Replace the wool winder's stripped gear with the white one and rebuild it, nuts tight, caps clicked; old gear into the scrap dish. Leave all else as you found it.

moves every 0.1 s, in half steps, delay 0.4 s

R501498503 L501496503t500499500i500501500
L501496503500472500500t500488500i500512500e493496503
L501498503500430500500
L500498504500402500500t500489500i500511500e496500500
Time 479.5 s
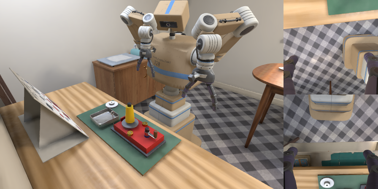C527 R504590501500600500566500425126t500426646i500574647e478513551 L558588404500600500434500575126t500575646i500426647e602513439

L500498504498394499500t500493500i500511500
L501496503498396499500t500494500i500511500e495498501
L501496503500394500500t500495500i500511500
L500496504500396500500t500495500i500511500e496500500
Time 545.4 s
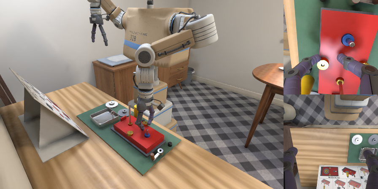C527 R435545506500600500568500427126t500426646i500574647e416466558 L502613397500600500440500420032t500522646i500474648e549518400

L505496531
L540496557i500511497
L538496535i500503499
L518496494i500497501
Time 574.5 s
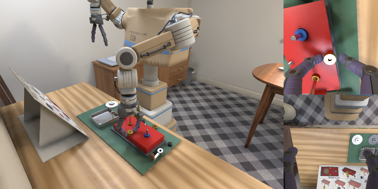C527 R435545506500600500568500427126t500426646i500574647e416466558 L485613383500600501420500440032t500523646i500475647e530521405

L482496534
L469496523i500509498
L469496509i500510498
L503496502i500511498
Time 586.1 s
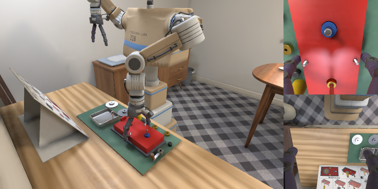C527 R435545506500600500568500427126t500426646i500574647e416466558 L493619394501600500429501429112t500564646i500435647e538519402

Lt500497500i500499500
Lt500498501i500504501
Lt500491502i500517502
Lt500483502i500530501
Lt500480501i500533499
Lt500479501
hold
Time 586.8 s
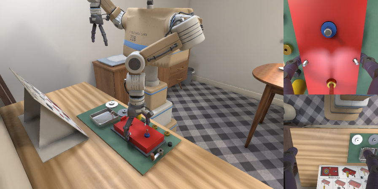C527 R435545506500600500568500427126t500426646i500574647e416466558 L493619394501600500429501429102t500560646i500441647e538519402

hold
L501484503t500479500
L501466503
L501436503
L501408503
L501394503
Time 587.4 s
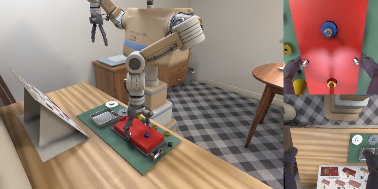C527 R435545506500600500568500427126t500426646i500574647e416466558 L493618394500600500429500429100t500559647i500443647e538519402

L501396503
L501400503e501434514
L502406501e501432517
L521434492e514456511
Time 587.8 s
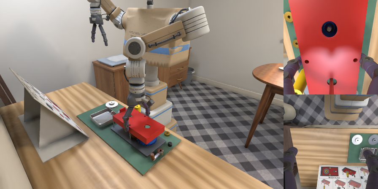C527 R435545506500600500568500427126t500426646i500574647e416466558 L493601394500600500429500429100t500559646i500443647e542509402

L543464479
L567492463
L579512454
L585526453
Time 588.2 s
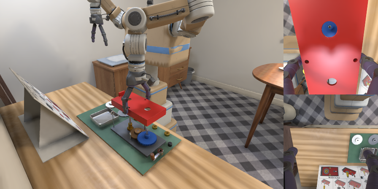C527 R435545506500600500569500427126t500426646i500574647e416466558 L495583393500600500429500429100t500559646i500443647e545497404

L585534453
L584538455
L581540456
L580544457
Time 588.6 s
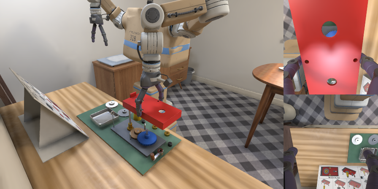C527 R435545506500600500568500427126t500426646i500574647e416466558 L511585383500600500429500429100t500559646i500443647e558499402

L577548458
L574552459e527544498
L573556460e527548498
L570560463497500501500e514548499
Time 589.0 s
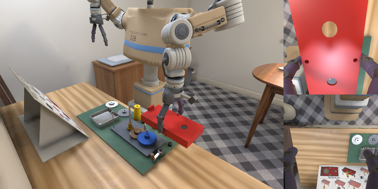C527 R435545506500600500568500427126t500426646i500574647e416466558 L529595372500600501429501429100t500559646i500443647e569506402

L560564466e504548498
L548570475e492546498
L533568485e485542498
L513548494
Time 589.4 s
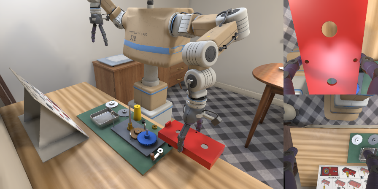C527 R435545506500600500568500427126t500426646i500574647e415466558 L545608363500600501429501430100t500559646i500443647e575516402

L502526501
L498508503
hold
hold
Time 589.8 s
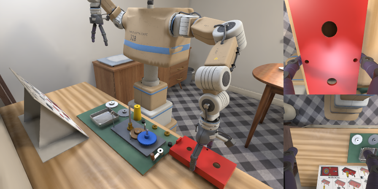C527 R435545506500600500568500427126t500426646i500574647e415466559 L552623358500600501429501430100t500559646i500443647e573524401

hold
L500498504t500490501i500516501
Lt500501500i500501500
Lt500502500i500498500
Lt500504500i500496500
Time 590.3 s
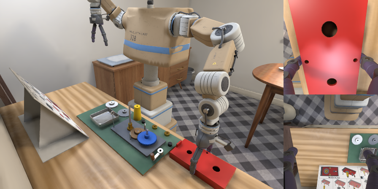C527 R435545506500600500568500427126t500426646i500574647e415466558 L552624358500600500429500430100t500559646i500442647e572525401

Lt500508500i500492500
Li500493500
Lt500503500i500496500
hold
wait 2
